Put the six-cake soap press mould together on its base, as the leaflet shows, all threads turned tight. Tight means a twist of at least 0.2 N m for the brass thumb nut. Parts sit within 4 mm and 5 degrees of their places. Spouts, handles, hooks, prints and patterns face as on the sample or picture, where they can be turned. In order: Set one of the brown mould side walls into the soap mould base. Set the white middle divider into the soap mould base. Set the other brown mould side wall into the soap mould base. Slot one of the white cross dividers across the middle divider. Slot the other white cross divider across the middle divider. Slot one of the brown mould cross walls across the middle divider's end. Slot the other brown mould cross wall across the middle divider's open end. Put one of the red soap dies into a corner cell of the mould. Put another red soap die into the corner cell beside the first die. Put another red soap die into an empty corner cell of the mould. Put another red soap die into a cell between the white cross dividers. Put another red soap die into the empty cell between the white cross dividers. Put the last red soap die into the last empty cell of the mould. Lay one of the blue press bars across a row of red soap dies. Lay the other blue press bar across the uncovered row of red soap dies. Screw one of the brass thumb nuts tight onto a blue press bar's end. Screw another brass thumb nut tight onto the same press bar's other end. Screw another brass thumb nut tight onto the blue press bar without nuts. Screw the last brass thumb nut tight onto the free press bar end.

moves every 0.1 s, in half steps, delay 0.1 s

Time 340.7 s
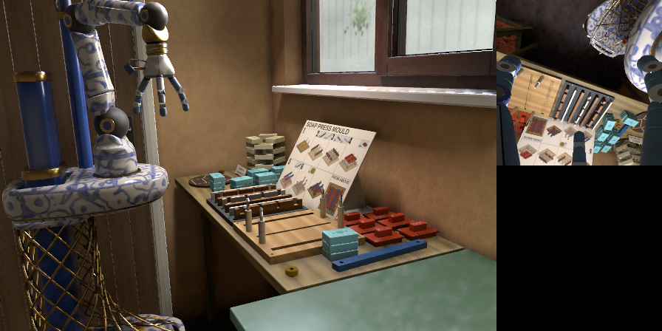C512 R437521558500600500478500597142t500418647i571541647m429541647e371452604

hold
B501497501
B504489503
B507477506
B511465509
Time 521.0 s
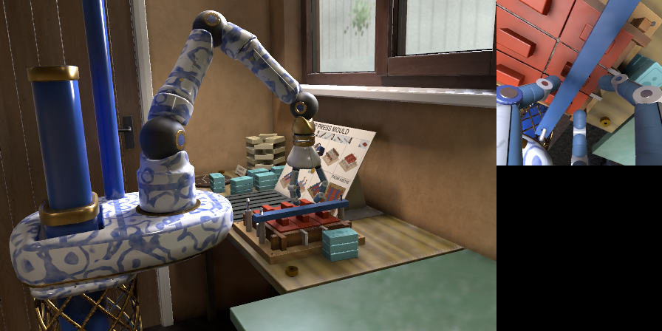C512 R535583537498600503535504406052t500466647i530518647m471518646e476468552

R500496500
hold
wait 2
B500503500
B500507500
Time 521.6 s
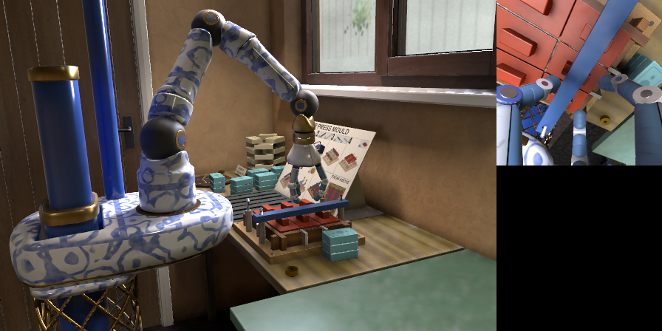C512 R535582537498600503535504407052t500466647i530518647m471518646e475468552

B500513500
B499518500
B499523500
B499528500
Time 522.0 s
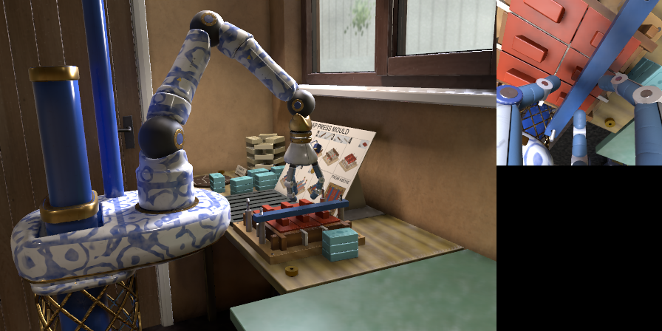C512 R532582543498600503535504407052t500466647i530518647m471518646e473468559

B499533500
B499537500
B499541500
B499545500
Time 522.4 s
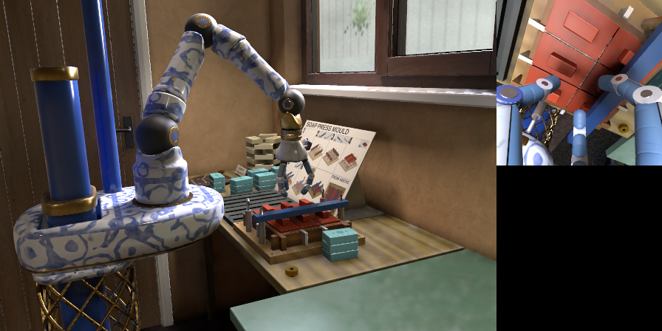C512 R526582558498600503535504407052t500466647i530518647m471518646e467468573

B498548500
B498550501
B498552501
B499553500
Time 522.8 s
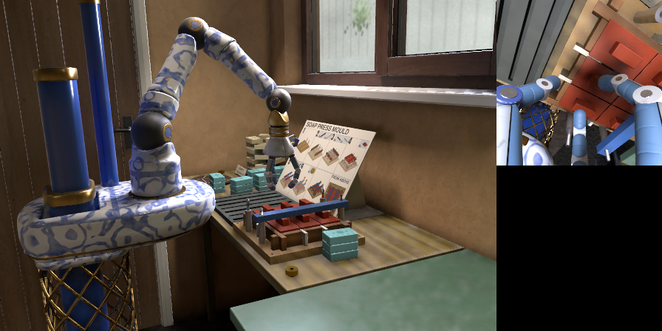C512 R518582577498600503536504407052t500466647i530518647m471518646e459468592

B499555500
B498556500
B498556500
B498554500
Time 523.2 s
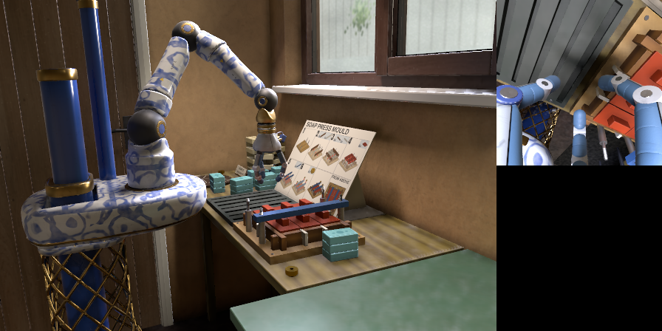C512 R510582599498600503535504407052t500466647i530518647m471518646e450468614

B498553500
B498552500
B499550501
B499548501
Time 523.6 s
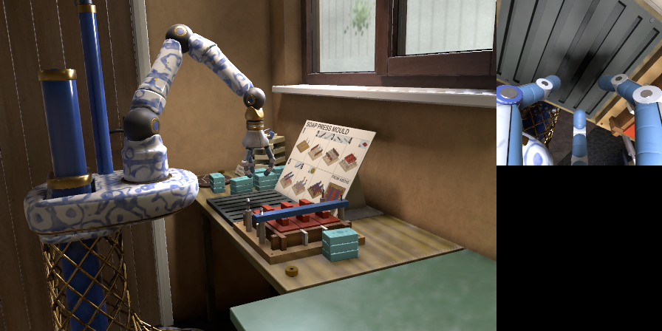C512 R501582619498600503536504407052t500466647i530518647m471518646e442468634

B499545500
B498541500
B499537500
B499532500
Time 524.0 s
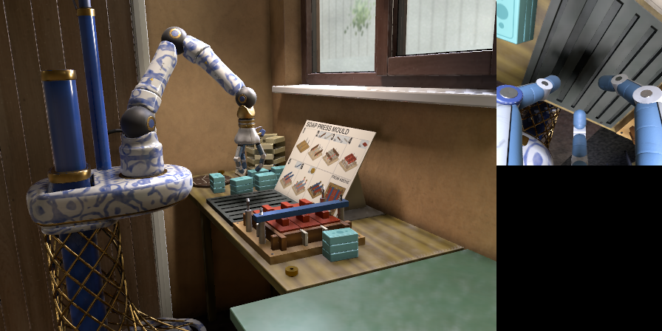C512 R495582635498600503536504407052t500466647i530518647m471518646e435468650

B499528500
B499523500
B500518500
B500513500
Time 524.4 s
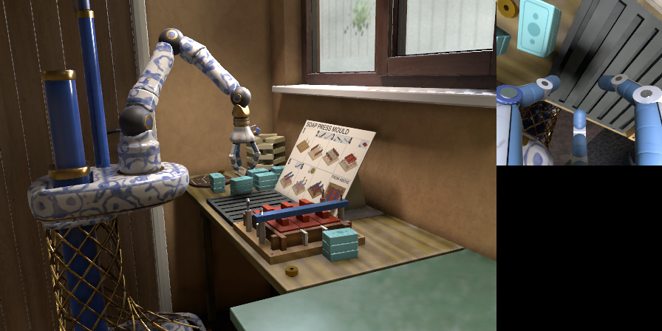C512 R491582645498600503536504407052t500466647i530518647m471518646e432468659

R502500499 B500508500
hold
hold
hold
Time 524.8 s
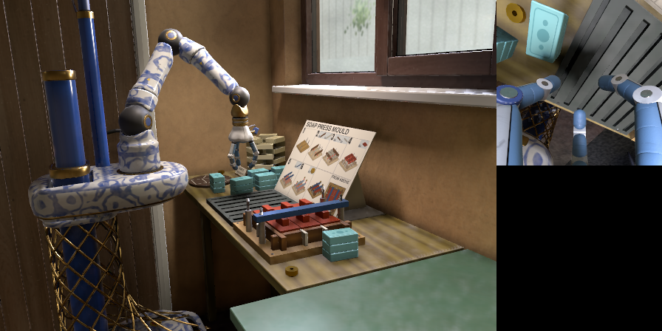C512 R491582647498600503536504407052t500466647i530518647m471518646e431468661

hold
hold
hold
R500500500502466499500t500501500i499499500
R500500500502432499500t500506499i492495498m506496499
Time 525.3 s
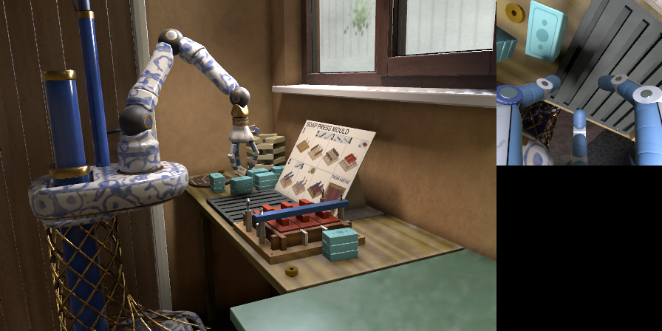C512 R490582647498600503538504407052t500466647i530518647m471518646e431468660

R499500498501406497500t500503500i498498500m501499501
R500498500502394496500t500506499i493496498m505496499
R500498500503388498500t500499500i502501500m499500500
R502500499503388498500m499500500e509488469
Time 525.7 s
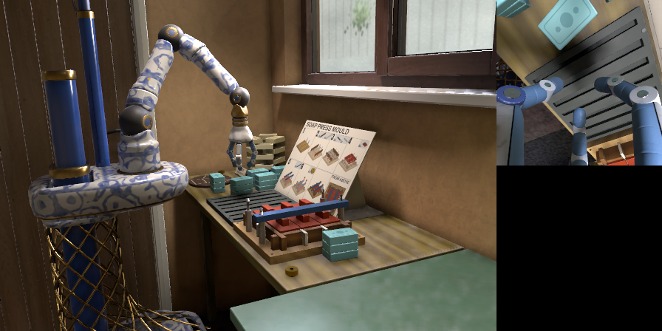C512 R490582647498600503588503453042t500471646i524514646m474515646e433464652

R500500500502388496500i503502501
R498500501502388496500
R500498500502388496500
R502500499502388496500
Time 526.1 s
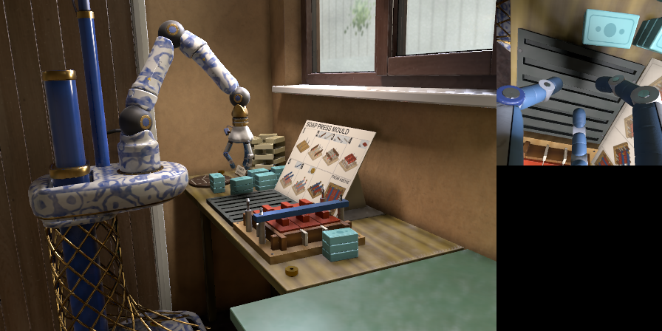C512 R490582647498600503595501532046t500469646i527516647m473515646e435462646

R500500500501392497500
R498500501502404499500e505498485
R500500512502436499500
R498504524502468499500
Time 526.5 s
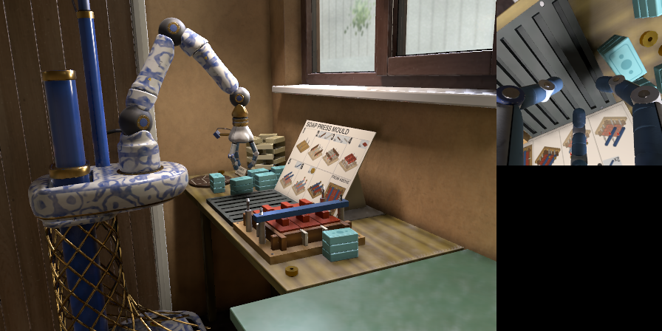C512 R490582647498600503549498587046t500469646i527516647m473515646e436461642

R494508548499478498500
R492510570499474498500
R492512588499468498500
R493514597499464498500
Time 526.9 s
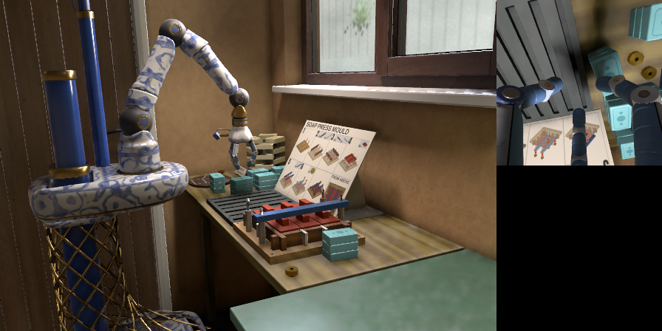C512 R489584658498600502531498595047t500469646i527516647m473515646e436463647

R490516601499462498500
R490516601502462499500
R489516599502462499500
R491516598502462499500
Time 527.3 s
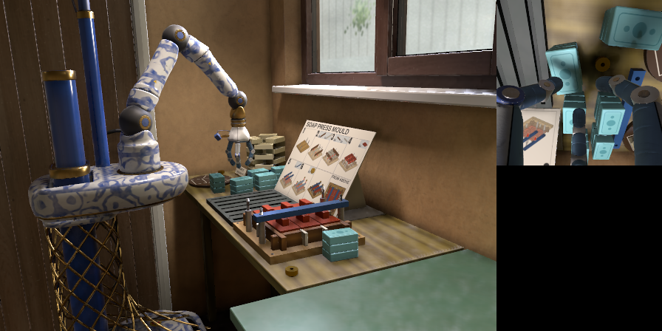C512 R488587679499600501504499600047t500469646i527516647m473515646e437468656

R490516601499462498500e500532551
R491518598499464498500e501536553
R492528593501466497500e506540550
R495538582502468499500e512544544
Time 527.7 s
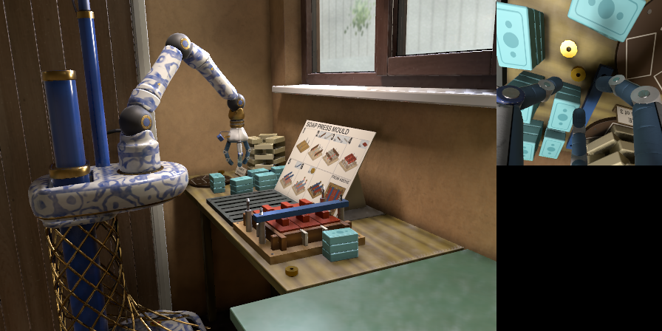C512 R486591700499600499477500597047t500469646i527516647m473515646e438476667

R498544559502476499500
R498544536502486499500
R500534516
R501524506
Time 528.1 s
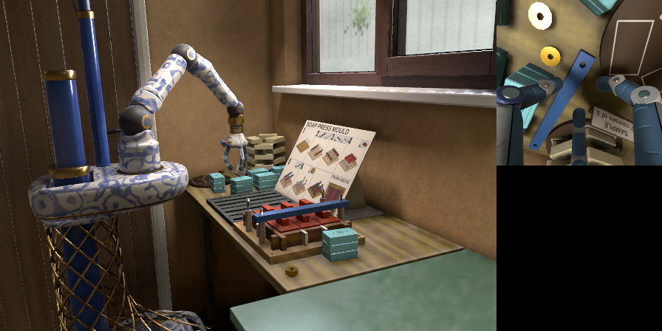C512 R486600711500600499463500593047t500469646i527516647m473515646e440483673

hold
R502502499
hold
hold
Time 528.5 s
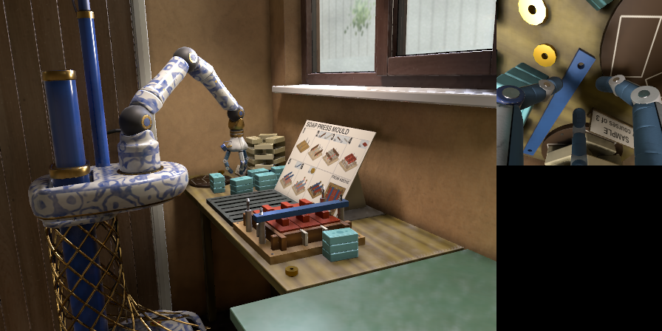C512 R486602712500600500463500593047t500469646i527516647m473515646e441484673

R502512499
R504524500500498500500
R507532500
R507534500
